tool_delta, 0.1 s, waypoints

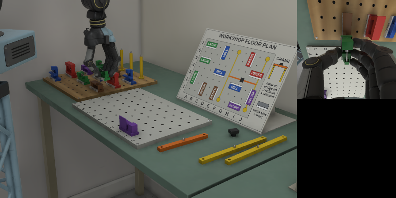R -183 444 1512, 5 100 4, 80 -6 59, 18, tips 0 -22 176, 30 20 178, 0 19 178, -30 20 178. Camera 539, 0 35 94, 100 0 0

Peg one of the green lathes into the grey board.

R437590507501499499486t500510496i500493497m500496499r500495499
